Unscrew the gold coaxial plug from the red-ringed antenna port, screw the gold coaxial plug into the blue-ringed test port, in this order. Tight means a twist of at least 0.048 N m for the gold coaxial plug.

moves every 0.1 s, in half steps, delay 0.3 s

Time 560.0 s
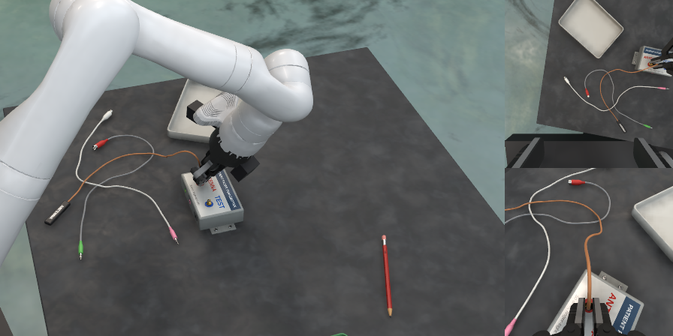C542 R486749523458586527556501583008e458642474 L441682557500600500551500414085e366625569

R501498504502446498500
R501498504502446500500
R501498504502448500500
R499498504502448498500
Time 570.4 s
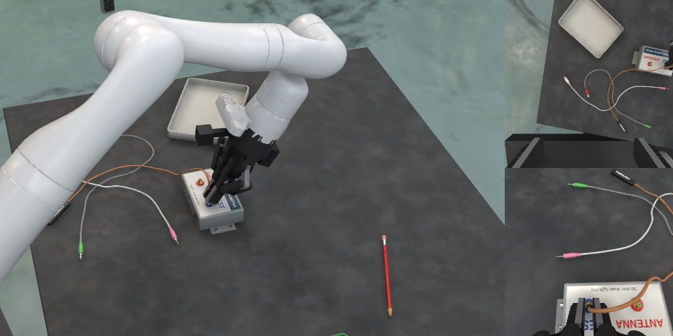C542 R490749511451586488476500597008e467655480 L440682557500600500551500414085e366625569

R498500500500554500500e483466474
R498500500498554500500
R498500500498554500500
R498500500500554500500
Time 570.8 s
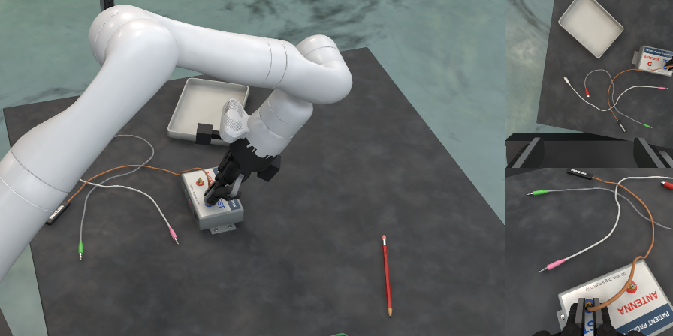C542 R491749511450586506511499599007e466650474 L440682557500600500551500414085e366625569

R498500500500552502500
R498500500498552502500
R498500500498554502500
R498500500498554500500
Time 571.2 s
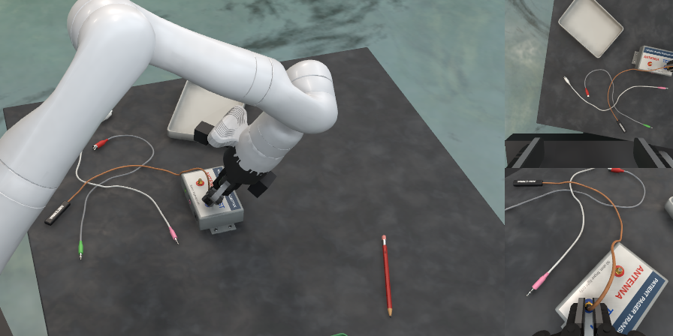C542 R490749510457587526551499586007e461641468 L440682557500600500551500414085e366625569

R498500500500552502500
R498500500500552502500
R498500502498554502500
R498500502498554502500
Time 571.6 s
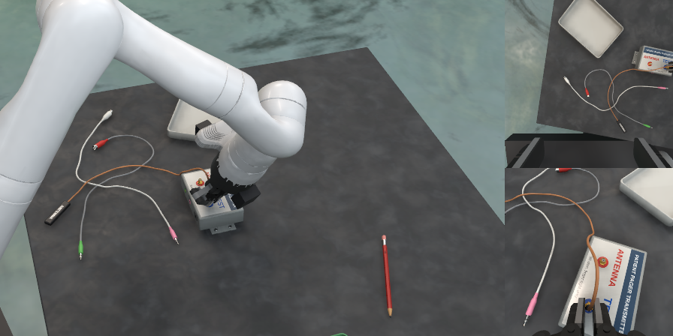C542 R490749510473586543584499554007e451632462 L440682557500600500551500414085e366625569

R498500502500552502500
R498500502500552502500
R497500504498552502500
R497502504498548502500
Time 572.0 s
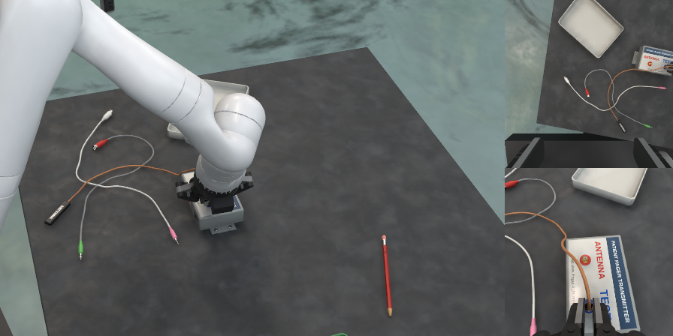C542 R489749509491586550598500519007e442626459 L440682557500600500551500414085e366625569

R498502502500530502500
hold
hold
R500502502500498502507
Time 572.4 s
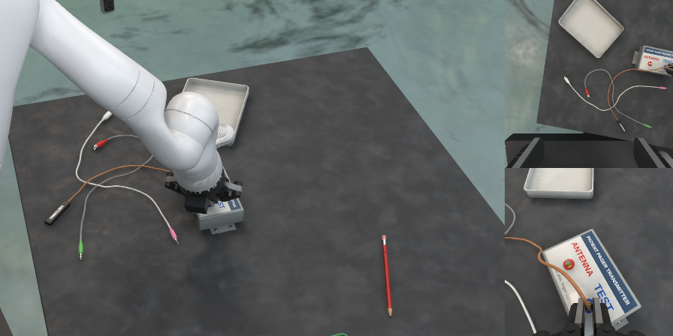C542 R489749509511587549598499480007e430621456 L440682557500600500551500414085e366625569

R500502502500496500500
R500502502500494500500
R500502502500490500500
R502500500500486500500
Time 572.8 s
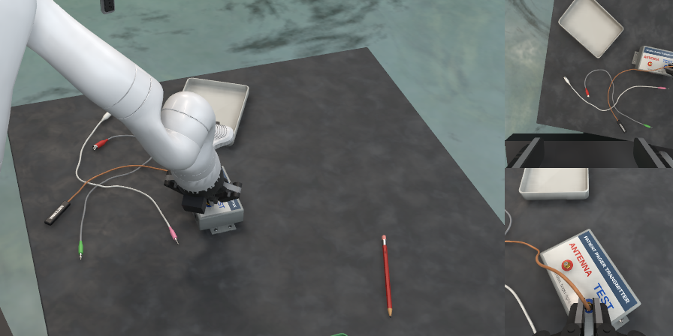C542 R489749509510587549598500480007e430621456 L440682557500600500551500414085e366625569

R502498498500470500500
R502498500500454500500
R504500499500448500500
R504502499500448502500
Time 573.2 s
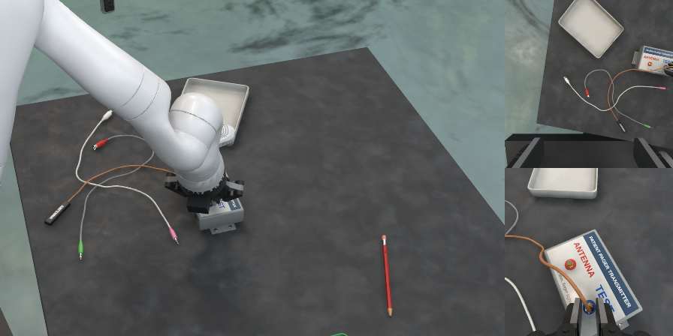C542 R489749510505587550600500490015e432622457 L440682557500600500551500414085e366625569

R504502499500448502500e553530521
R504500501502446502500e551532522
R504500503502446500500
R502502502500448500500
